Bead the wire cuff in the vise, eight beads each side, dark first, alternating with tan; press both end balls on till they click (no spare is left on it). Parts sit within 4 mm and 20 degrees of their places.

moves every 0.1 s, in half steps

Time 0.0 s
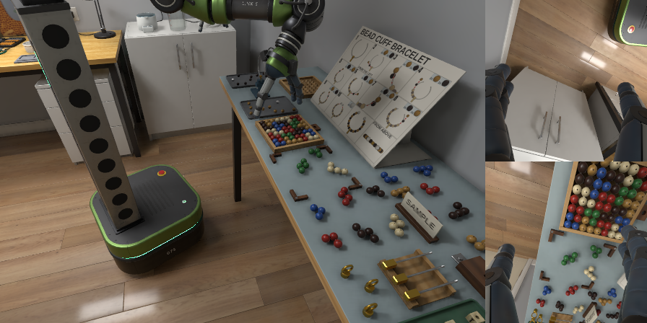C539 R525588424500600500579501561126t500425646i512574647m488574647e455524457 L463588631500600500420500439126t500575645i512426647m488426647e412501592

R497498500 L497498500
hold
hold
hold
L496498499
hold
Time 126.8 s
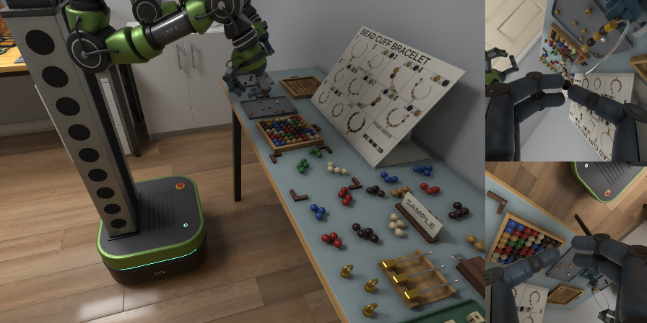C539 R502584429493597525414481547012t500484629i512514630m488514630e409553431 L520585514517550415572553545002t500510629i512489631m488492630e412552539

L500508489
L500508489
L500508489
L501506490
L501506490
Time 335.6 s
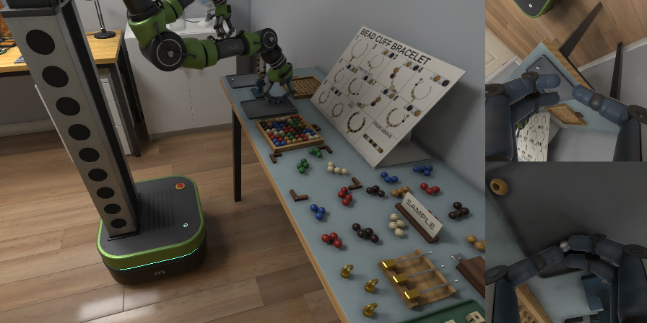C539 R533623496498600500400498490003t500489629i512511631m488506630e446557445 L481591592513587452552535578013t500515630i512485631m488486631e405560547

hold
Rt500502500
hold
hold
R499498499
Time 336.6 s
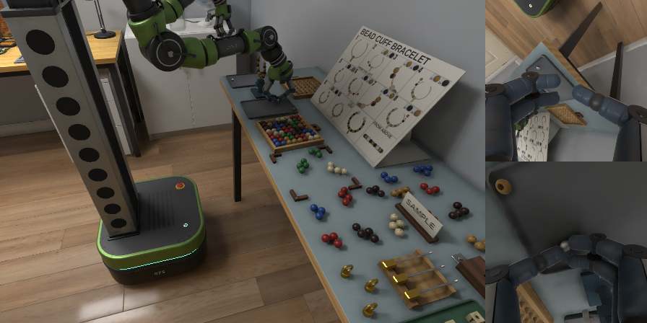C539 R533621496498600500400498490003t500489630i512511632m488508630e446557445 L481591592513587452552535578013t500515630i512485631m488486631e405560547

R499484499
hold
hold
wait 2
R497498497503502500500
R499498496504502501500
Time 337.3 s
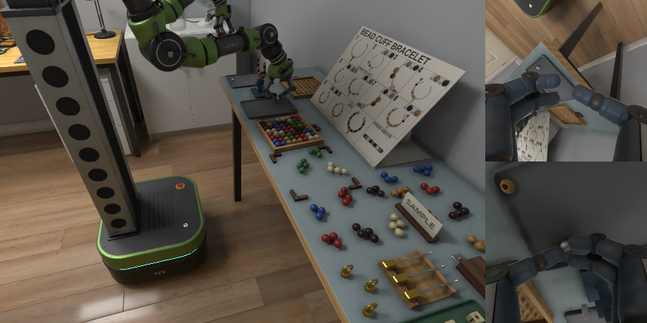C539 R533619496498600500400498490003t500489630i512511632m488508630e446557445 L481591592513587452552535578013t500515630i512485631m488486631e405560547

R499496493510506504500
R499492493516508507500
R499490490523512511500
R497488489528514514500
R499488484534516517500
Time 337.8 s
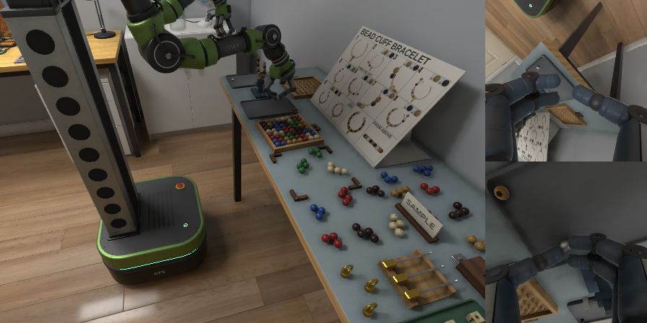C539 R533618495493599512400493496003t500489630i512511632m488508630e445558443 L481591592513587452552535578013t500515630i512485631m488486631e405560547

R497486483537518520500
R499484482540520523500
R497484483538520524500
R497486483538520527500
R497486483538520527500
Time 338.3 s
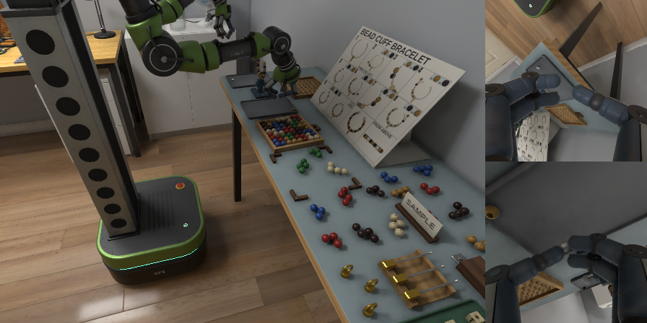C539 R532615492481590538403478506003t500489630i512511632m488508630e446558439 L481591592513587452552535578013t500515630i512485631m488486631e405560547

R497484483537520528500
R496480484537518528500
R496464490534516528500
R492446497531512525500
R490420510523508520500
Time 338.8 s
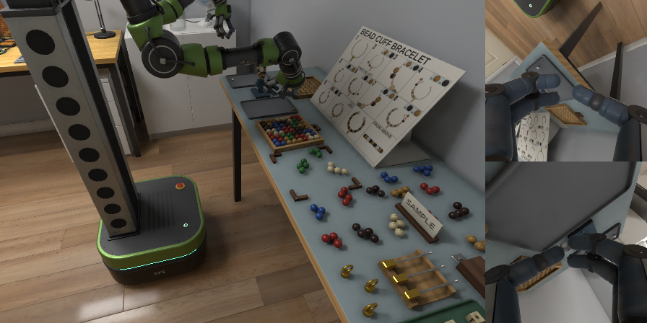C539 R532610491471573562410457509003t500489630i512511632m488508630e448558436 L481591592513587452552535578013t500515630i512485631m488486631e405560547

R486402523514506511500
R483392534507502507500
R477392542
R473398552
R469406562
